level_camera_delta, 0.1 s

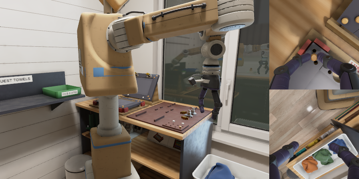R 281 218 652, 0 100 0, -17 0 99, 61, tips 0 -39 146, 0 38 147. L -194 369 1704, 0 93 37, 100 0 -1, 10, tips 0 14 146, 0 -13 146. Base. Camera 1310, 0 19 98, 100 0 0

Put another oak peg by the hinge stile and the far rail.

R500500500500500500499i500500500 L501504511500500500490t500495498i500506498 B500500500
